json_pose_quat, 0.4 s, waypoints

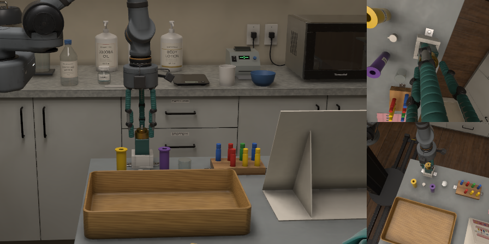R 478 19 107, 1 -1 -100, -84 55 -1, 52. Camera 460 -1724 629, 8 96 -27, 100 -8 1
{"arm": {"position": [0.478, 0.019, 0.107], "rotation": [0.003, -0.475, 0.880, -0.005], "gripper": 0.052}}

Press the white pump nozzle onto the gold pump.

{"arm": {"position": [0.479, 0.006, 0.157], "rotation": [0.001, -0.534, 0.846, -0.002]}}
